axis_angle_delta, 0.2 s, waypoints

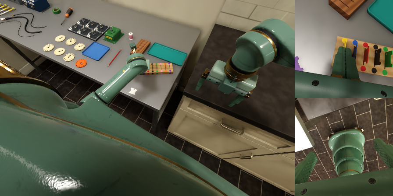R 405 -47 219, 0 0 -100, 0 -100 0, 110. L 493 343 62, 55 38 -74, 56 -83 0, 0. Camera 91 35 606, 40 25 -88, 53 -85 0

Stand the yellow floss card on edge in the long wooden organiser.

right position: 0.0 0.0 0.0
left position: -0.3 -0.2 -0.3
